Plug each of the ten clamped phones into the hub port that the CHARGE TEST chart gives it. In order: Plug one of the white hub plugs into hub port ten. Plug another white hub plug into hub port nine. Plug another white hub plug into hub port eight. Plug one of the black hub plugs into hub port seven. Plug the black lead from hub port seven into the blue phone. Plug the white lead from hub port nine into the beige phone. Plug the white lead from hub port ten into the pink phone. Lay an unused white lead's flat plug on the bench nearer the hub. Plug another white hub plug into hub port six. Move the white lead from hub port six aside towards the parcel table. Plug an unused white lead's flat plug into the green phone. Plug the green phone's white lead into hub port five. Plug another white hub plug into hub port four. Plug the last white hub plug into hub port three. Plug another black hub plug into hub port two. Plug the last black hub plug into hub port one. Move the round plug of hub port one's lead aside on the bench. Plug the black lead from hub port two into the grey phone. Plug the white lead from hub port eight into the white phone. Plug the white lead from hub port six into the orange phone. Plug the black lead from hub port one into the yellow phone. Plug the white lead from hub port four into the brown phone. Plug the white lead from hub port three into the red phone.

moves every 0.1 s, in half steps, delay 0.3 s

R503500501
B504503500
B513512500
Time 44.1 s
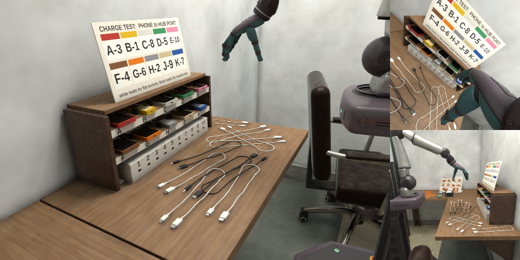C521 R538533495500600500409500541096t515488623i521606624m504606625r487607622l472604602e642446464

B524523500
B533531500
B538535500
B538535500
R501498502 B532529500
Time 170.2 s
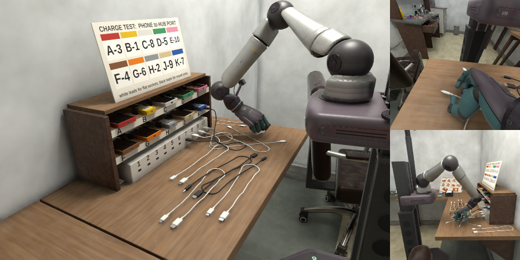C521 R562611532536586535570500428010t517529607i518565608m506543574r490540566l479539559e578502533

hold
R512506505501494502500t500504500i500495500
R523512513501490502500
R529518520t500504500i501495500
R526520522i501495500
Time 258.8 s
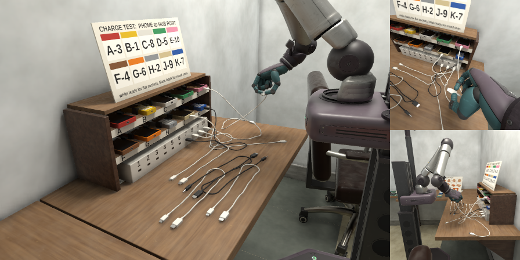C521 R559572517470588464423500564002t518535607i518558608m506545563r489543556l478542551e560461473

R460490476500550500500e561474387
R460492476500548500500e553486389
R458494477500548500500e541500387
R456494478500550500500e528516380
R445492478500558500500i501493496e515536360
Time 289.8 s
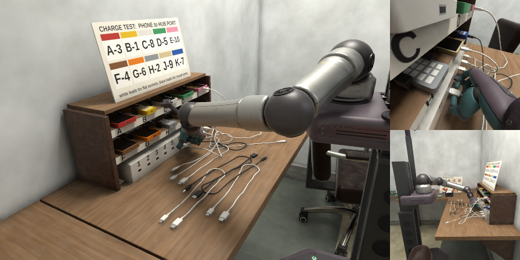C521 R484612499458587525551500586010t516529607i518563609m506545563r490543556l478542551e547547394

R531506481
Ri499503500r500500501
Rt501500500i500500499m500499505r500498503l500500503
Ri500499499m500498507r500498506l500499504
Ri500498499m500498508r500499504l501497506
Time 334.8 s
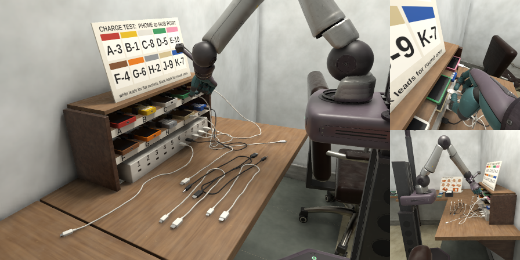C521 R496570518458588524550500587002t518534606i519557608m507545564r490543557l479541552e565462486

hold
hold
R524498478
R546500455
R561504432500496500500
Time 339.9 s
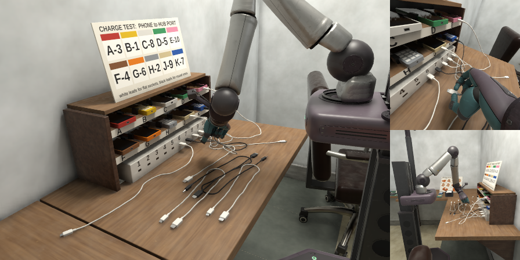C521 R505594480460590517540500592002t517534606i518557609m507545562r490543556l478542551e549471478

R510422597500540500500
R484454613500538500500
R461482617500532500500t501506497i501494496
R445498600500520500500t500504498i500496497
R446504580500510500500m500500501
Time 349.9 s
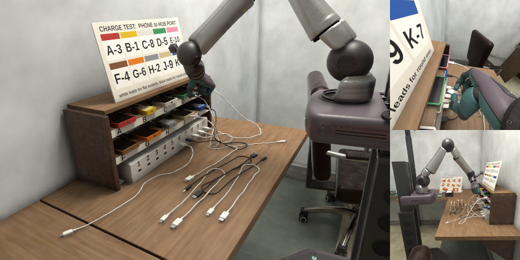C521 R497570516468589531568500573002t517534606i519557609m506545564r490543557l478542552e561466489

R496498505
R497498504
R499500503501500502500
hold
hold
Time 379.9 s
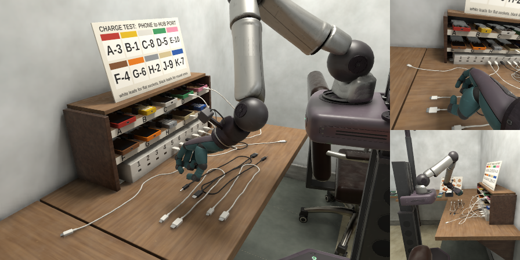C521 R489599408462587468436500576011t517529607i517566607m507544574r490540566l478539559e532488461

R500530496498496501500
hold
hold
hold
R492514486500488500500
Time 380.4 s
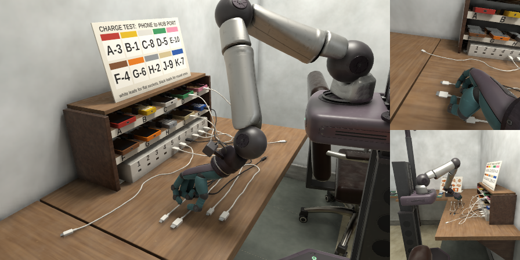C521 R488611403465587464428500569011t517529607i517566607m507544574r490540566l478539559e526499458

R483526473500476500500
R481534469500478500500
R486530478
R496520489500496500500
R503510494
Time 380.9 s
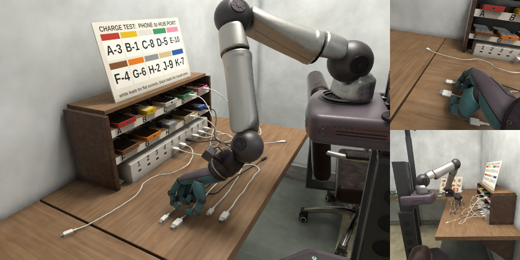C521 R486615399469587461422500562011t517529607i517566607m507544574r490540566l478539559e525502457

R509502495
R512502493
R511504494
R507508496
hold
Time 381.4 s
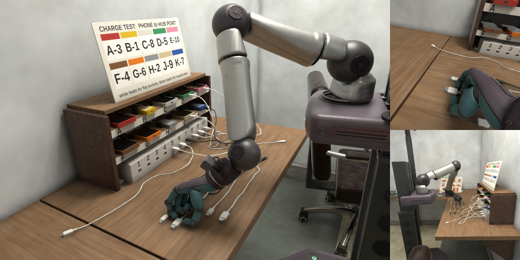C521 R486618397470587460421500561011t517529607i517566607m507544574r490540566l478539559e524505455

hold
Rt500499500
Rt500503500i501495500
hold
Rt500504500
Ri500495500
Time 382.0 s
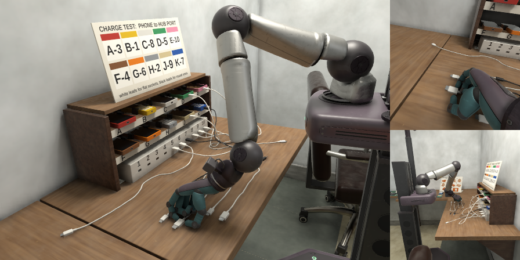C521 R486619396470587460421500561009t518530606i518564607m507544574r490540566l478539559e524506455

hold
Rt499500499i500499499
Rt500504497i501496497m500500498r500500498l501500498
Rt501508496i502492496m500500497r500500497
Rt501509496i502491496m500500497l501500497
Rt500510496i501490496m500500497r500500497
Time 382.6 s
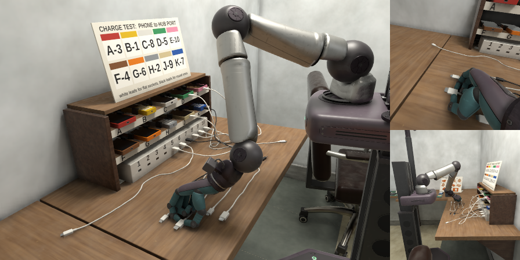C521 R486619396470587460421500561005t518532606i518560607m507544574r490540566l478539559e524506455

Ri501489495m500500497r500500497l501500498
Rm500500497r500500497l500500498
Rm500500497r500500497l500500498
hold
R506482506500502500500m500500497r500501497l500501498
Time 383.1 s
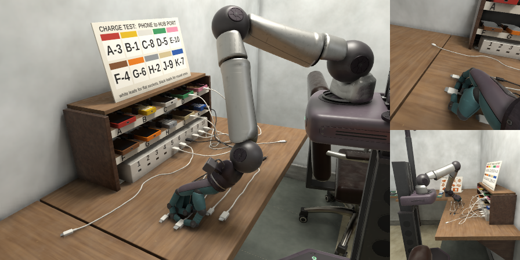C521 R486619396470587460421500561004t518533606i518560607m507544569r490540562l479539556e524506455

R511450517500506500500
R516410530500516500500t501509496i502491495m500500497l500501498
R521380543500530500500t500505498i501494497m500501498r499501498e542406527
R526370556500544500500t500506497i501493496m500501498l500501499
R527372570500552500500t500507496i501492495l500501499
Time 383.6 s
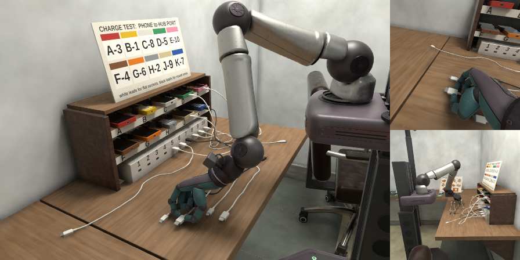C521 R487612399468587462423500564004t518533606i518560608m507544565r490541558l479540552e526499456

R525384584500558500500t500509496i502491495r500502499
R523402601500560500500t500510495i502490494
R519428617500562500500i502489494
R514458629500564500500t501510495
R508486637502566499500e519488542
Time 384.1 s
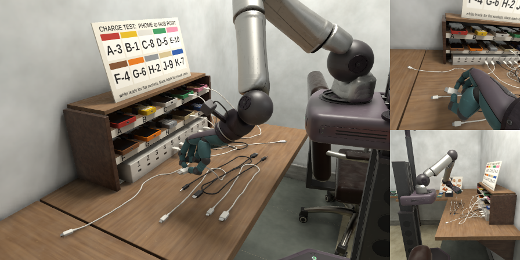C521 R492584417455586478456500590004t518533606i518560608m507545563r490543556l478542551e539479463

R505510639502568499500
R501532636500566500500
R497554629500564500500t500509496i502491495
R492576614500562500500t499505498i501494497
R485598597500560500500t499504498i501495497
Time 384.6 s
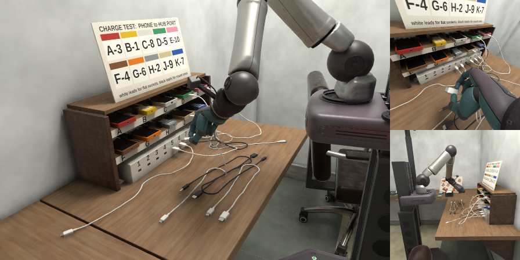C521 R493583445450587500499500600004t518533606i518560608m507545563r490543556l478542551e543475472

R471608584500556500500i501494497
R455606577502550499500
R444586569503538501500t500504498
R440562560501524502500t500506497i501493496
R450536546t501507497i502492496
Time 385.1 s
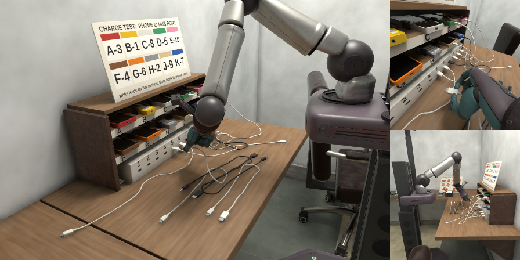C521 R488604467455587521543500590004t518533606i518560608m507545563r490543556l478542551e532493477

R465516528498504501500t501508496i502491495
R481502515t501509496i502490495
R490498508500500500500t500506497i501493496
R496498505t500504498i501495497
hold
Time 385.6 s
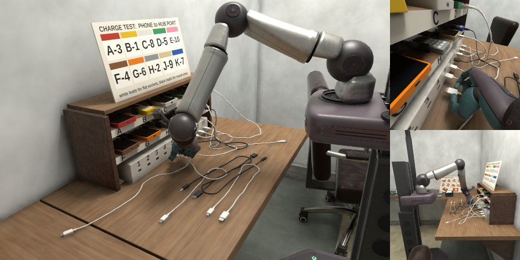C521 R478612477458587526552500585004t518533606i519560608m507545563r490543556l478542551e528503479

hold
hold
R496498505500504500500
R491498509500508500500
R491498509500508500500
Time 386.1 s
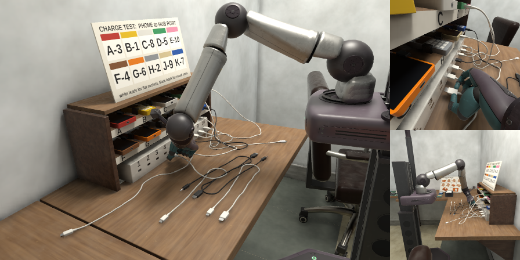C521 R477612477458587526552500585004t518533606i519560608m507545563r490543556l478542551e528503479

R494498506
R497498504
R497500504
R496500505
R496498505
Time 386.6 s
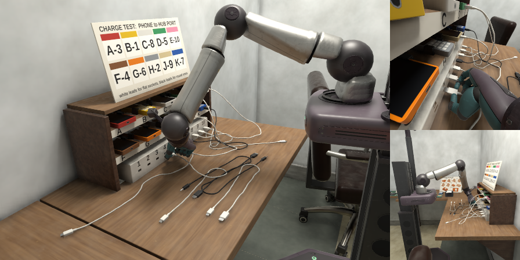C521 R475612478459587528556500583004t518533606i519560608m507545563r490543556l478542551e527505479

R497498504
R497498504t500505498i500494497
Rt501506497i501493496
Rt501507497i501492496
Rt501508496i502490495
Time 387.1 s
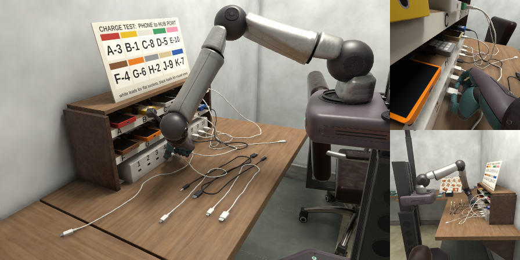C521 R474612479459587528556500583004t518533606i519560608m507545563r490543556l478542551e527505479

Rt502512494i503487493
Rt503518490i504482489m500500501r500500501
Rt503520488i504480486
R497498504498502501500t503521488i502479486
R497498504500506500500m500500499r500500499
R497498506500508500500
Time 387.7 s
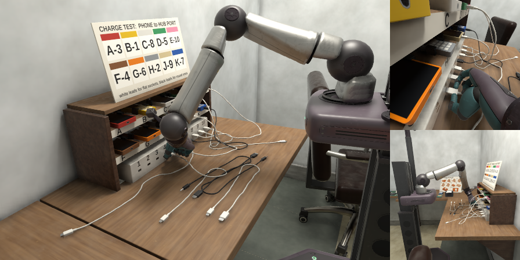C521 R474612479459587528556500583004t517533606i519560608m507545563r490543556l478542551e527505479

R494498506501508502500t504522487i505479485
R493498508501506502500
R490498508501506502500
R491496509500506500500
R490496510
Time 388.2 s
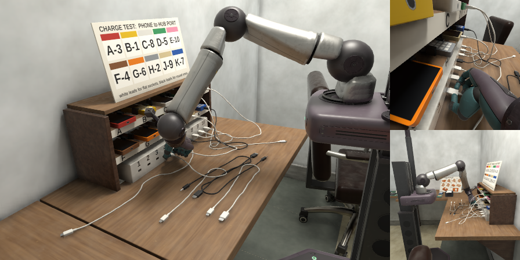C521 R473612479460587530559500581004t517533606i518560608m507545563r490543556l478541551e527506478

R490496510
R488498511
R486498512
R486498512
R486496512
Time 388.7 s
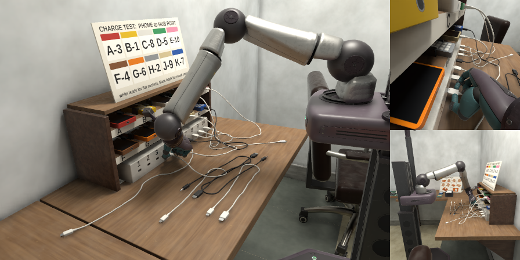C521 R473612479461587531561500579003t516534606i518560609m507545563r490543556l478541551e526507478

R486496512
R488496511
R490498510
R490496510
hold
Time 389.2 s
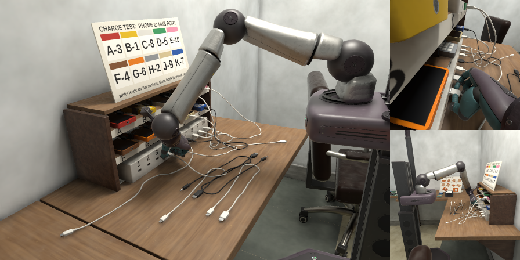C521 R471612480461587531562500579004t515534606i518560609m507545563r490543556l478541551e526508478

hold
R501500502500500500500
hold
hold
hold
R503498501t507521488i505478484
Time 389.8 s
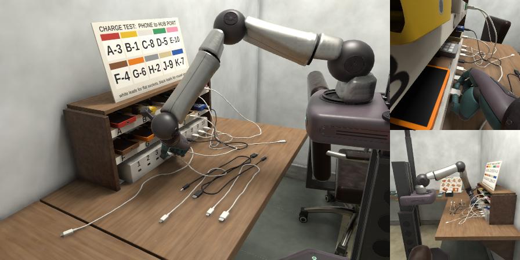C521 R471612481461587531562499579004t515534606i518560609m507545563r490543556l478541551e526508478

hold
hold
hold
R503498501
hold
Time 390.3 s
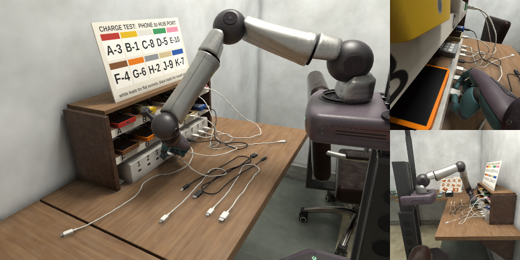C521 R471612480461587531561499579004t516533606i518560609m507545563r490543556l478541551e526508478

hold
hold
hold
Rt503513494i502487492
Rt500501500i500499500
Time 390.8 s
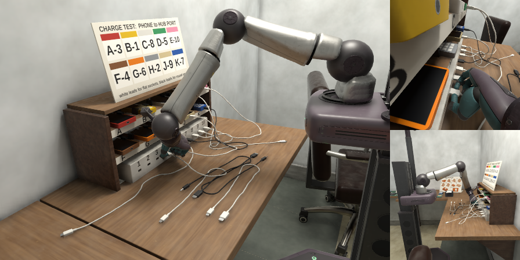C521 R471612480461587531561499579004t517533606i518559609m507545563r490543556l478541551e526507478

Rt499498500i500502500
Rt500496500i500504500
Rt500494501i500507499m500499502r500499502l500499501
Rt501494501m500499506r500498504l500499503
Rt500499500m500499509r500499503
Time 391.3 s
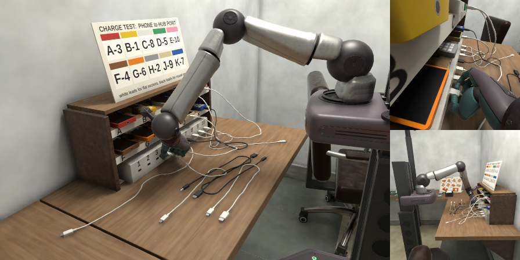C521 R471612480461587531562499579007t516531606i518561609m507545563r490543556l478541551e526507478

Rt501501499i499503500m500499507r500499506l501499506
R505496502m500500505r500499505l500500504
R507488501499500503500m500500503r500500504l500500503
R518476490499498503500i499502501r500500502l500500502
R538460473499492503500r500500502
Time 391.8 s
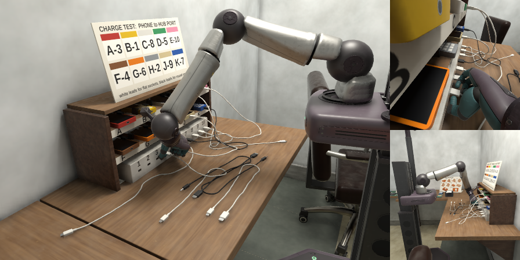C521 R471612480462587531562499579011t518528606i518565607m507543572r490540563l478540557e526507478

R558448448500480500500i500499500
R575442425500462500500l501500501
R582444408500448500500
R581450399500440500500i500499500r500500501l501499501
R579458393500436500500
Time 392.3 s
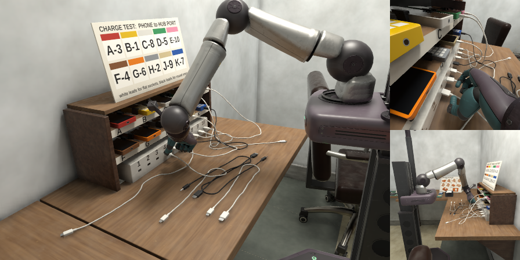C521 R479604472457587526552500585012t518528606i517566608m507543574r490541565l478540559e530497477

R574464394500432500500
R574468394500430500500
R572472394500428500500e523462471
R572476394499428498500
R571480393499428498500
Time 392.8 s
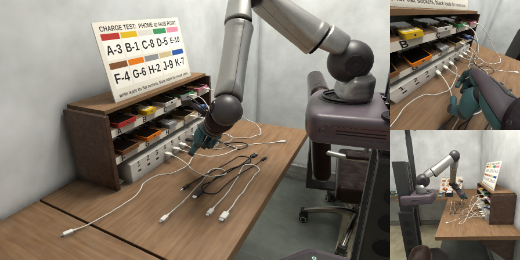C521 R496595448450586503506500600011t518528606i517565608m507543574r490540566l479539560e537482470

R571488393500430500500
R569506389500432500500
R560536397500436500500
R544570410500442500500
R527592433498452501500
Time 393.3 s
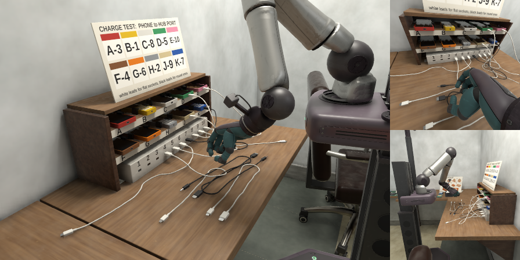C521 R511591423456587477453500588011t518528606i517565608m507543574r490540566l479539560e540477461

R513594457498468501500
R505576477e457580471
R502544492500494500500
hold
hold
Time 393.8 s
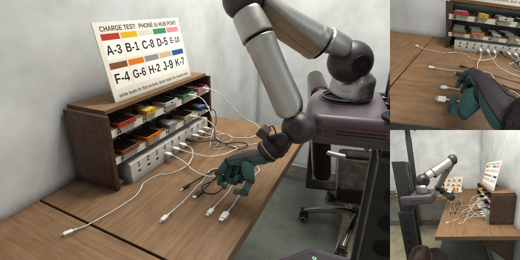C521 R517609408465587464427500569011t518528606i517565608m507543574r490540566l479539560e529494450

hold
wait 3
R500498500
hold
R501498502
hold
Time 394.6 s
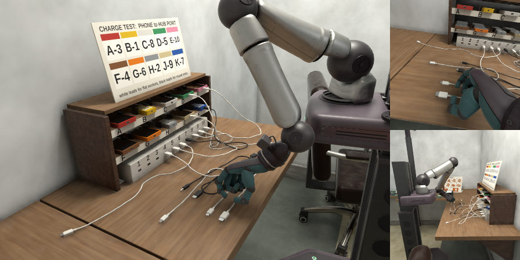C521 R517611408466587464427500568011t518528606i517565608m507543574r490540566l479539560e528496450

hold
R492512486500492500500
R484526470500484500500
R483534468500478500500
R488530477500478500500
R498520488498484501500
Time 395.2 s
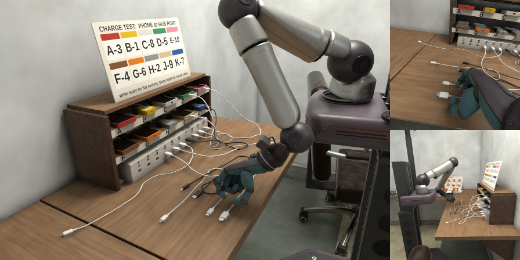C521 R516613405467587462424500565011t518528606i517565608m507543574r490540566l479539560e527498449

R503510494
R511504494
R512502493
R511504494
R506508499
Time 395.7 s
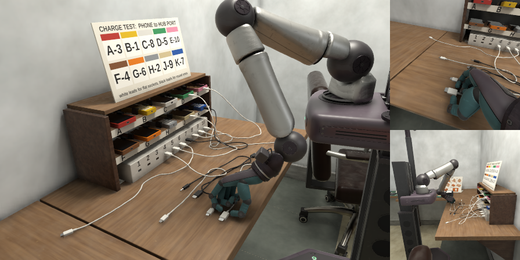C521 R515618402471586459418500557011t518528606i517565608m507543574r490540566l479539560e526501448

R503506501
hold
R503500501
Rt500505500i501495500
hold
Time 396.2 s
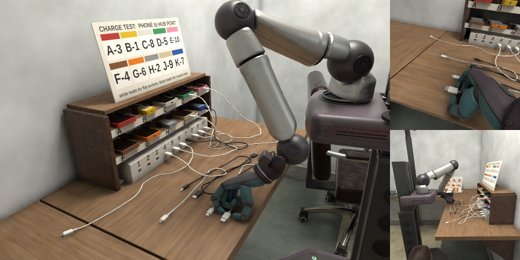C521 R516619401471586459418500557011t518528606i517565608m507543574r490540566l479539560e525503447

hold
Ri500495500
Rt499499499i500498499
Rt500503498i501495497m500500498r500500498l500501498
Rt501508496i502492495m500500497r500500497l500500497
Rt500506498i501495498m500500497
Rt500504499i500496499m500500497r500500497l501500497
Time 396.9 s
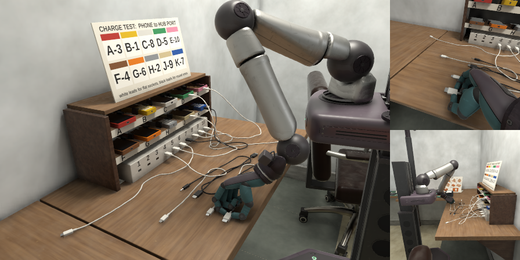C521 R516619401471586459418500557005t518531606i518560607m507543573r490540566l479539559e525503447

Rm500500497r500500497
Rm500500497l501501498
Rt500504498i501494498m500500497r500500497l500500498
Rt500506497i501493497m500500497l500500498
Rt500507497i501492496m500500497r500500497l500500498
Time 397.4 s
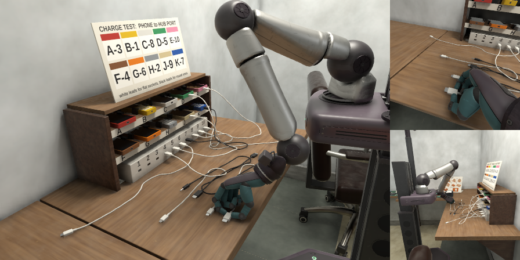C521 R516619401471586459418500557004t518533606i518560608m507543569r490540562l479539555e525503447

R504482507500504500500t500508496i502491495m500500497r500501497l500501498
R506448519500510500500t500510495i502490494m500501498
R505412538500524500500t501508496i502491495r499501498l500501499
R502388558500540500500t500504498i501494497m500501499r499501499l500501499
R496388575500556500500m500501499
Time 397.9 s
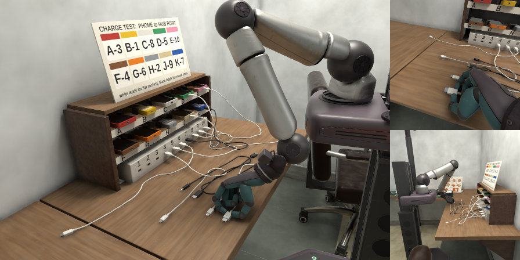C521 R516616402471587459419500559004t518533606i518560608m507543564r491541557l479540552e526500448

R483402589500566500500t500505498r500502499l500501499e555414554
R470424600500572500500t500506497i501492496
R458448607500576500500t500507497
R450470609500578500500t500508496i502490495
R443488609500578500500t500509495
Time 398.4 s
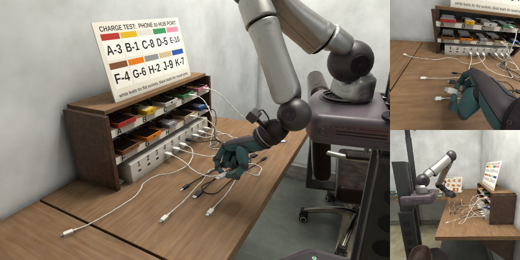C521 R513594419457586474449500586004t518533606i518560608m507545563r490543556l478542551e538480459

R436508603502578499500
R432530596502578499500t500508496i502491495
R427550588500576500500t500504498i501494497
R422566579500574500500t500503498i501495497e443590517
R418572575501570502500e442604515
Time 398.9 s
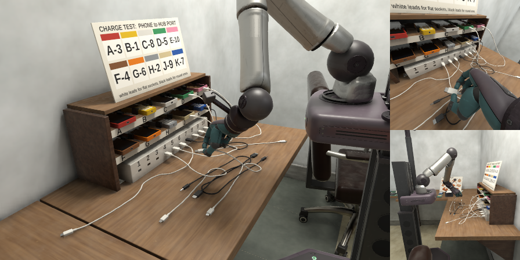C521 R498594445451587506512500599004t518533606i519560608m507545563r490543556l478542551e538481467

R412574573501562502500e449606514
R414564568501548502500t500504498i501494497e461592508
R421550559500528500500t500505497i501493496
R438530545t500507497i501492496
R461514528t500508496i502491495
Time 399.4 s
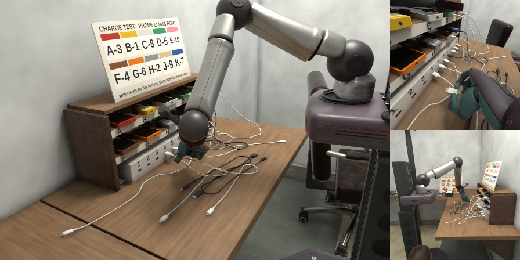C521 R481608461458587527554500584004t518533606i519560608m507545563r490543556l478542551e526502470

R479502516t500509496i502490495
R490500508t500505497i501493496
R496498505t500503498i500495497
hold
hold
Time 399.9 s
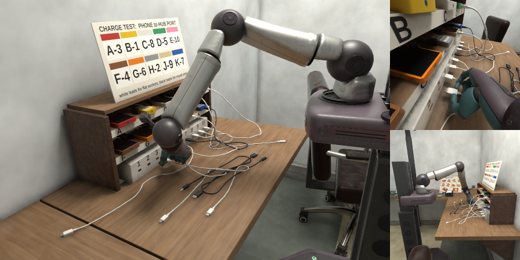C521 R471612467460587529558500581004t518533606i518560608m507545563r490543556l478542551e524508471

Ri501495498
hold
hold
R496500505
R490500508
R490500508
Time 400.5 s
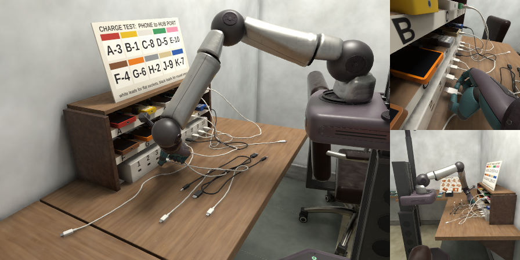C521 R471612467460587529558500582004t518533606i518560608m507545563r490543556l478542551e524508471

R492498507
R496498505
R496498505
R496498505
R496498505
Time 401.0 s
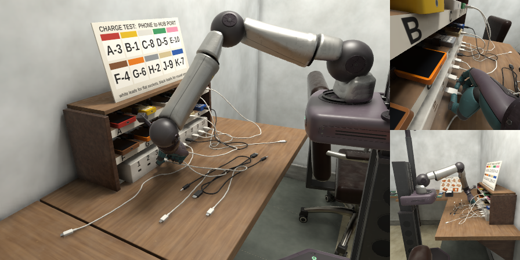C521 R469612469460587529558500582004t518533606i518560608m507545563r490543556l478542551e524509471

hold
Rt500504498i501493496
Rt500505498i501492496
Rt501506497i502491495
Rt501507497i502490495
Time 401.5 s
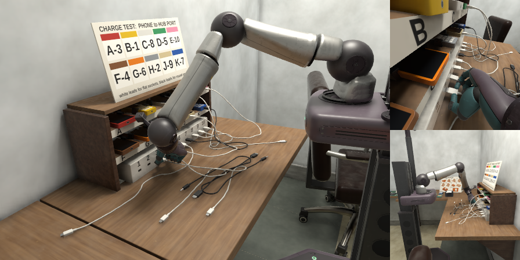C521 R468612469460587529558500582004t518533606i518560608m507545563r490543556l478542551e524509471

Rt501511495i503487493l500500501
R499498503t502517490i504482488m500500501r500500501
Rt502520488i504480486
R497498504500502500500t502521488i502479486
R497498504500506500500r500500499
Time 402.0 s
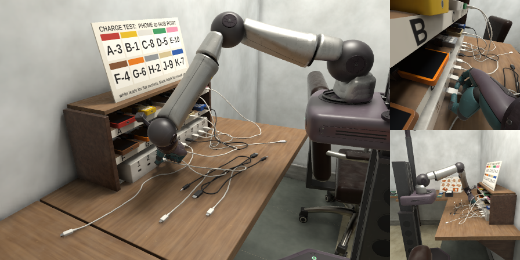C521 R468612469460587529558500582004t518533606i520559608m507545563r490543556l478542551e524509471

R496498505i505478485m500500499l500500499
R494498506501506502500
R492498507501506502500
R490498508500508500500
R489498508498506501500
